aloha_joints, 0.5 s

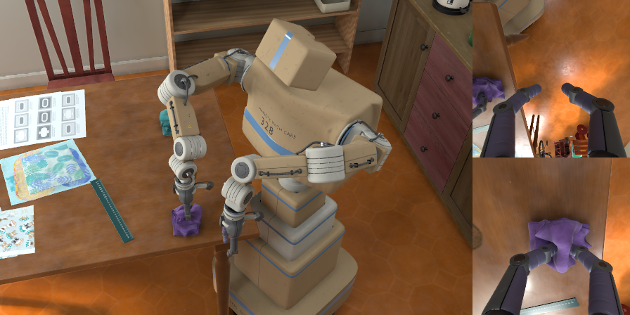R joints 109 0 -119 78 -69 25 118, 413 -110 827, -8 -6 -100, 64 76 -9, 4, tips 0 4 143, 0 25 145. L joints 126 8 -124 88 -58 28 52, 461 133 921, 11 -5 -99, 49 87 1, 30, tips 0 24 146, 0 -23 147. Torso joints 418. Base. Camera 1100 829 2265, -48 -50 -72, -73 69 1
[2.194, 0.147, -2.164, 1.543, -1.005, 0.482, 0.901, 0.24, 0.000, 0.024, 0.146, 0.000, -0.023, 0.147, 1.899, -0.008, -2.076, 1.368, -1.200, 0.435, 2.061, 0.03, 0.000, 0.004, 0.143, 0.000, 0.025, 0.145, 0.418, 0.000, 0.000, 0.000]

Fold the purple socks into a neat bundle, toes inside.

[2.195, 0.151, -2.165, 1.545, -1.005, 0.482, 0.898, 0.24, 0.000, 0.024, 0.146, 0.000, -0.024, 0.147, 1.887, -0.013, -2.079, 1.353, -1.191, 0.430, 2.056, 0.00, 0.000, 0.028, 0.125, 0.000, -0.016, 0.124, 0.418, 0.000, 0.000, 0.001]
